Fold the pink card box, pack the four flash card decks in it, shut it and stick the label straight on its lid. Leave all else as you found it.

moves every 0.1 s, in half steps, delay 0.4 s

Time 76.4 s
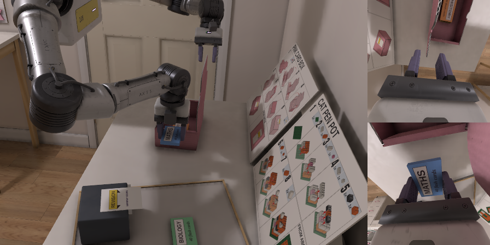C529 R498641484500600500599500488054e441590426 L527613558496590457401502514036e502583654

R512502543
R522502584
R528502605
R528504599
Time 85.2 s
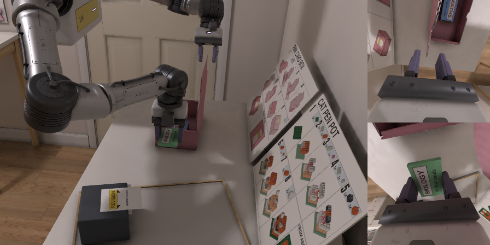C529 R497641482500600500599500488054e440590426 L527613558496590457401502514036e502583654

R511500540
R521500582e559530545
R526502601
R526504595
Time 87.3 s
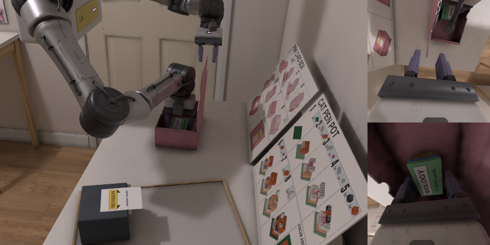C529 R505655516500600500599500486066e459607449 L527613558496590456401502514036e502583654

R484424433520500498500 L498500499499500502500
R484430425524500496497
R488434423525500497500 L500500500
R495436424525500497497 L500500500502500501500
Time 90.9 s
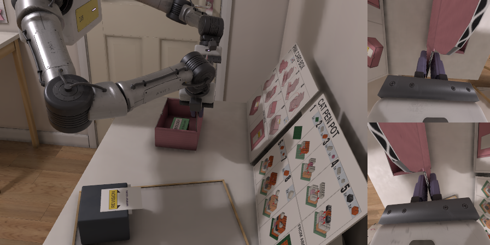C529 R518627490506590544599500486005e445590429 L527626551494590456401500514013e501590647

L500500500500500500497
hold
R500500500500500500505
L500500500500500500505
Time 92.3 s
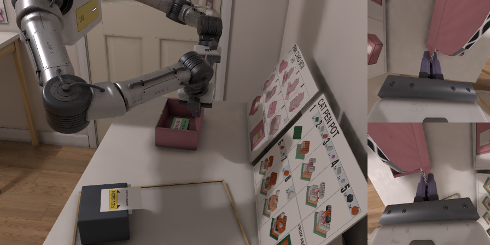C529 R517627490513590542596499471002e442590427 L526626551501590456400501499002e500591649

R487502507502550494500 L485502496497450495500
R488502508502550494500 L485502496495450493500
R488502508503548493500 L487502494495452493500
R488504508502546491500 L487504494495454493500
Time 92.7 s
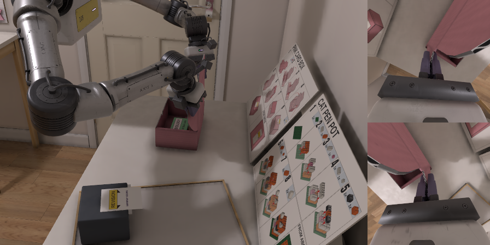C529 R515627491529589536582496443002e437590425 L523626550517589458405504468002e499594650

R490504510503548490500 L487504494493452492500
R488504511506548489500 L485504493492452491500e490530468
R490504510506546489500 L486506491490454490500e489530466
R490506510507546488500 L486506491490454490500
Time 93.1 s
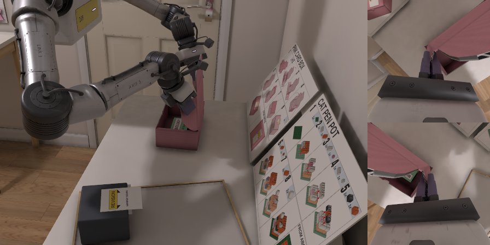C529 R512627493547586522553493415002e432594425 L520627549538586466426506433002e496601645

R488506511507546485500 L486506491489454488500
R488506511508544483500 L485508493487456487500
R488508511508542481500 L485510493485458483500
R488512511509540476500 L484512495484462479500
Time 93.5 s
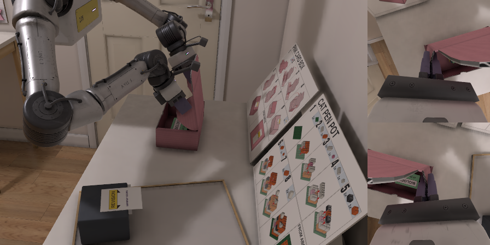C529 R510628495558581509523494403002e431600428 L517628548553581476450506413002e494606640

R482516509508532468500 L480516496484470472500e475528483
R479520506503522461500 L477522500486478463500e478524492
R478524505497510456500e438522509 L477526502488490457500e478522505
R477528502494502454500e436514502 L479530504492498455500e480518512
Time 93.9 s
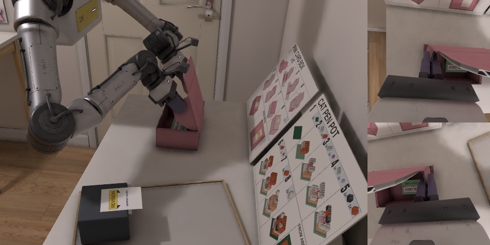C529 R507629498569572492490499401002e429611435 L514629546568572488482501402002e489615632

R480530499491498454500 L481534505495504452500e483514512
R483528499488496457518 L483532505497504456500e487512510
R489518501493496474500 L489522504499502473500
hold
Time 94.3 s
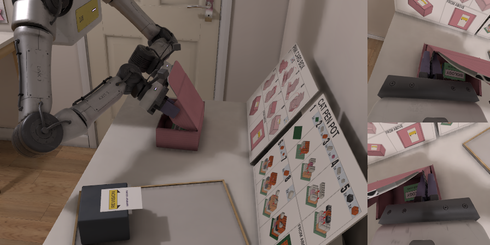C529 R503634499586548483478506403002e418619440 L509633546587548492494494400002e484620629

L502504501
L502502501
L502502501500502500500
hold
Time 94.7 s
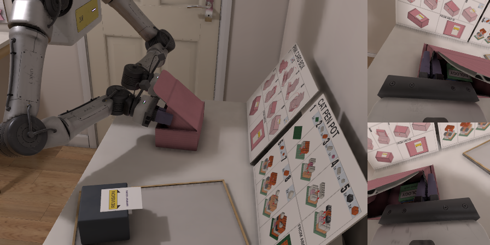C529 R499639499596524484482505402002e407621441 L506638547597524490491494401002e481623631

hold
R494498501500500500507
R463490501499496504500
R436482497498488512505 L500502500
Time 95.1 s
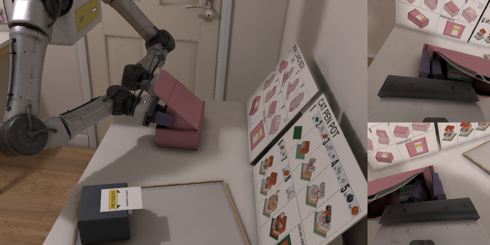C529 R500639499596524483482506402020e407621441 L506638547597524489490494401002e481623631

R451486471495472525500
R487492446493456538506
R510492431493448543500
R510492431493450546509
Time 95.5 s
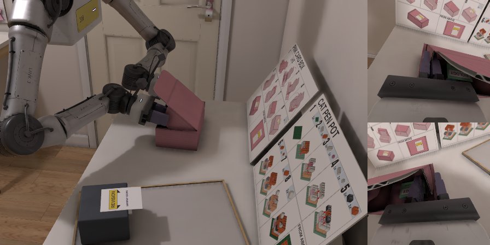C529 R492637499595528487485504401032e403617437 L506638547597524489490494401002e481622631

R506492448494458539500
R505492465496466530500
R503492474497470529500
R504490480497472526509
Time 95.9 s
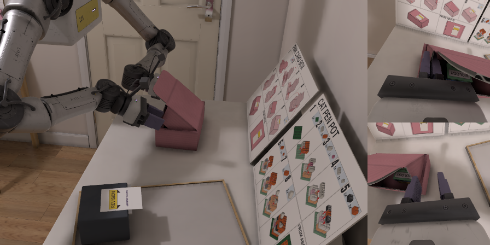C529 R492635486581556516520500402047e407584417 L506638547597524489490494401002e481623631

R508486491497470526500e522466495
R507486501496470527500e525484497
R509482505496468530510
R509474518495458537500
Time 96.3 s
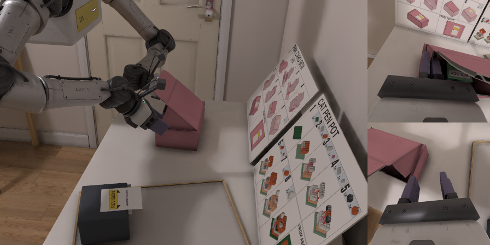C529 R492633480564570530540503408052e408572413 L506638547597524489490494401002e481623631

R515464530495450545511
R515460538493448546500
R516460541493446546508
R516464547493446546500
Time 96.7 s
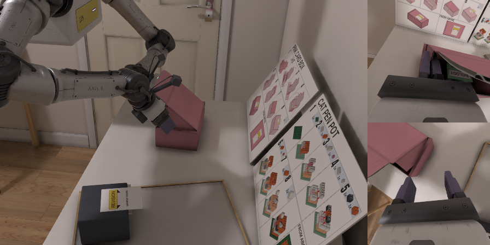C529 R494630480539583540559511420066e413568413 L506638547597524489490494401002e481622631

R516470559493448546508
R517482578493452543500e632526576
R518494592494458539500e626526589
R519504598495466532500e613526596
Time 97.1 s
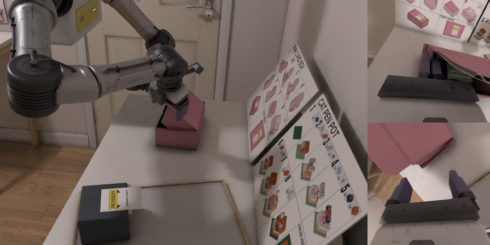C529 R498620489487590542579535450083e439577421 L506638547597524489490494401002e481622631

R518512599495470525500e594524597
R515514599497472523500e588506597
R513514598497474523500e586482598
R506518587496478520500e569482589
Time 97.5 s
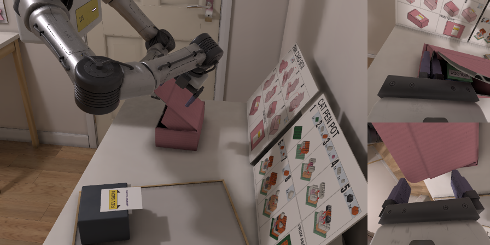C529 R502618505453583530579555472091e460581434 L506638547597524489490495401002e481622631

R496524572497482516500e549488576
R483528540498490509500e524494540
R479526514e502498504
R484516500500500500500
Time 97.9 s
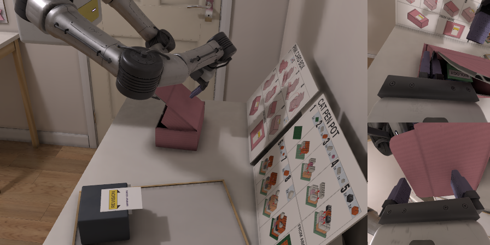C529 R505621529432572514571569487091e484581460 L506638547597524489490495401002e481623631

hold
hold
L500500500500500503518
hold
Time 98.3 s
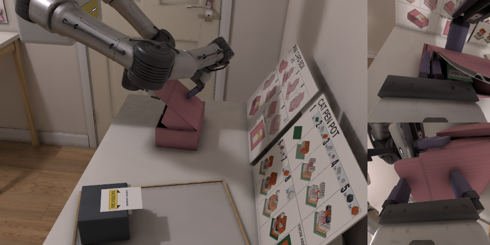C529 R502626534429570510569572490091e487581465 L506638547597524489490494401002e481622631

hold
hold
hold
hold
L490498500501500498506
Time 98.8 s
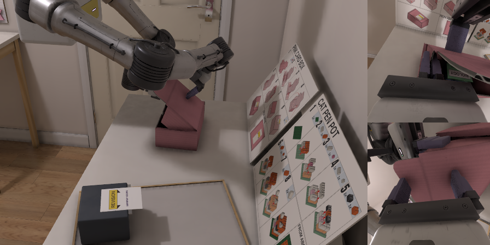C529 R502626534429570510569571490091e487581465 L506638547596524489490495401007e481622631

L455488505501502496500e475522503
L429480512505508491500e448540520
L446482526511526480500e455524562
L479484535514546470503e496480600
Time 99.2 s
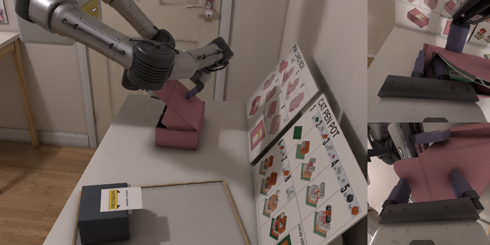C529 R502626534429570510569571490091e487581465 L506638547596524489490495401025e481623631

L496484543516556464500e527444612
L497484542516558464500e537426607
L493486538518556465500e534418597
L491484534518556465500e530414586
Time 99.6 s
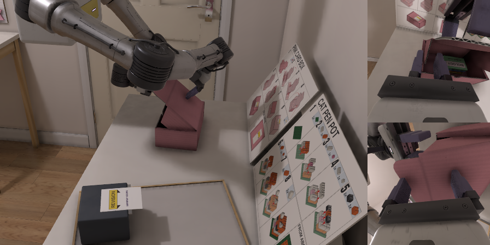C529 R501626534429570510569572490091e486581465 L495635550596515477476501403029e474626643

L492482522516556467500e529414570
L495480509516558467503e530416552
L498476493516558464500e534420531
L500474484516556464500e540424511
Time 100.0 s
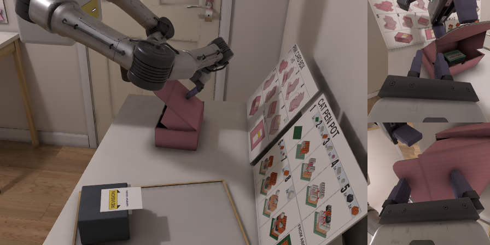C529 R502626534429570510569571490091e486581465 L494631559580497440442524422029e481609664

L500474477516556467500e544424497
L502474476516556467500e548420485
L502474476516556467500e551414472
L499476473515552469500e544426468
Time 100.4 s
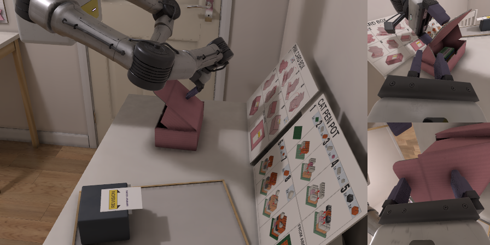C529 R502626534429570510569571490091e486581465 L493627559545490411425549456030e489592671

L496484458510536478500e537458455
L493492445506520487495e530488447
L491496444
L495498455501502498500
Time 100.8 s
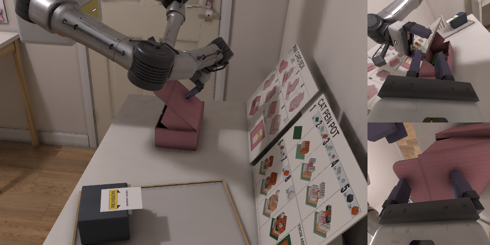C529 R502626534429570510569572490091e486581465 L493621554503495400430571494032e499575666

L496500476
L498500493500500500495
hold
L500500500500500500495
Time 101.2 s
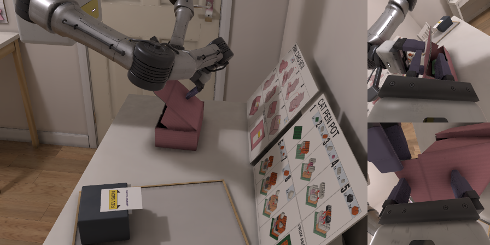C529 R502626534429570510569572490091e486581465 L492619544489500401436577507028e503575657

hold
L500500500500500500495
hold
L500500500500500500497
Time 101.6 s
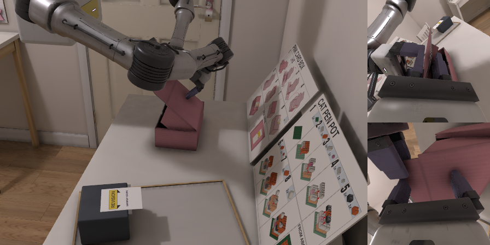C529 R502626534429570510569572490091e486581465 L492619542489500401436577507018e504575656

hold
L498500499500500500497
hold
L500500500500500500497
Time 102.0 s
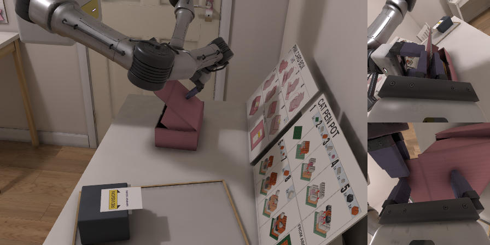C529 R502626534429570510569572490091e486581465 L492619542489500401436577507009e504575656

hold
hold
L500500500499500502505
hold
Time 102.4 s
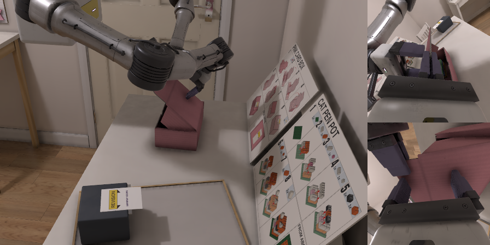C529 R502626534429570510569571490091e486581465 L492619541489500401436577507003e504575656

hold
hold
hold
L496506502495498481500
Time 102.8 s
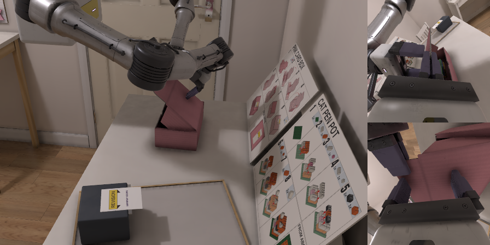C529 R502626534429570510569571490091e486581465 L492619541489501401436576508002e504574656

L492512501494498459500
R497502500 L490518502493500445500
L492520501492500440500
L494524501491500431500
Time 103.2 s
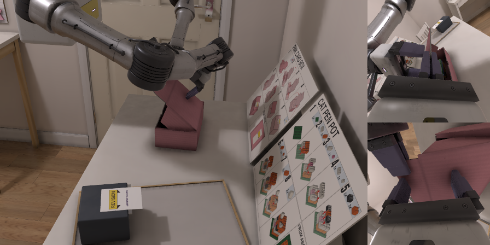C529 R502626534429570510569571490091e486581465 L492619542489501401437578508002e504575656

L497526500491498426500
L503526500491498426500
L506526499491498426500
L508526499492498424500
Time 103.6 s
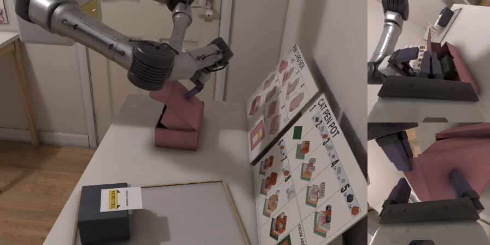C529 R502626534429570510569571490091e486581465 L489624542488500401480598502002e501583658

L511526499492498427500
L514522499493498432500
L514518499494498444500
L508510499496498466500
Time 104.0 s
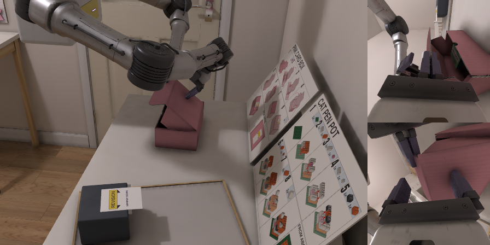C529 R502626534429570510569571490091e486581465 L490629542488500401528596496002e498588659

hold
hold
L500498500502498504500
L497492500502498523500
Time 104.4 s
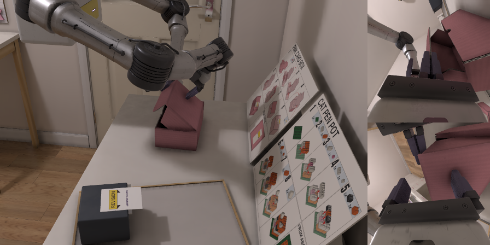C529 R502626534429570510569571490091e486581465 L492633542488499401568573492002e496593659

L492486501506500543500
L490480502508500560500
L490476502507500570540e509478502
L493476502507500570540
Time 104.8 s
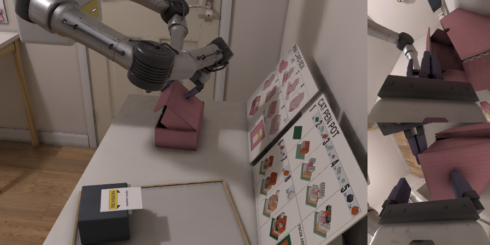C529 R502626534429570510569571490091e486581465 L492633542489500401563577493002e495593659

L496478502507500565540
L499480502506500553540
L500484500504500542540
L498492499502500523533
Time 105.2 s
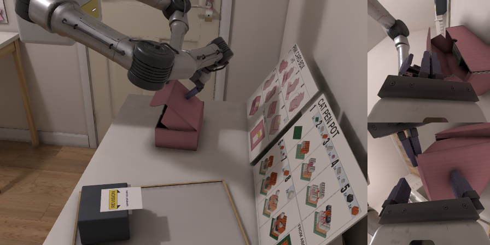C529 R502626534429570510569571490091e486581465 L490629542489500401526596497002e497590659

hold
L497500500
L497500500500500500500
hold
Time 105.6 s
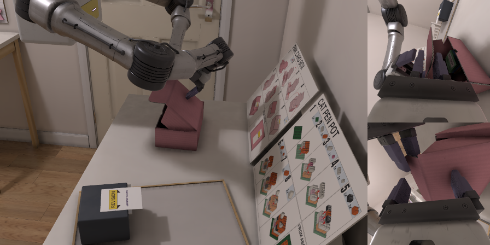C529 R502626534429570510569571490091e486581465 L490625542489500401491600501027e500584658

L501500508
L508502545
L521508579503500500495
L550530566508500496500
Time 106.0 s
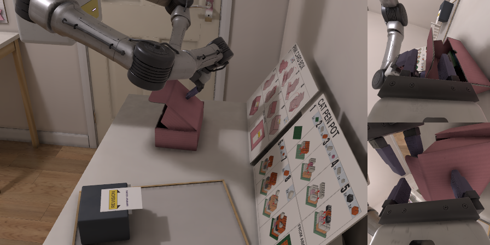C529 R502626534429570510569571490091e486581465 L489625542489500401490599501047e500584658

L575552528513502493500
L588562502518502491500
L591564496519500489500
L591566496519500489495
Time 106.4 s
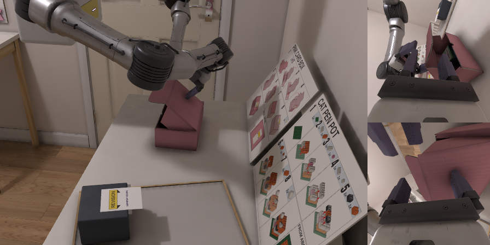C529 R501626534429570510569571490091e486581465 L495628554490503401491600504047e499577664

L592562495519500489500
L597552488516500493495
L594538476512500494500
L574522450508500496495e507526434
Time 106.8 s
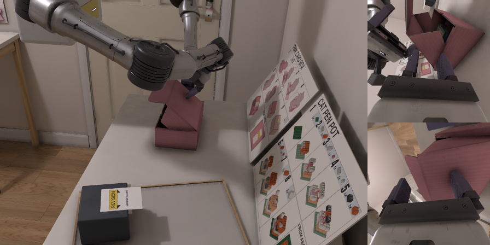C529 R501626534429570510569572490091e486581465 L512640554489514402497599515038e504574656

L545508428
L508502424500498500495
L479500431
L476502460500498500495
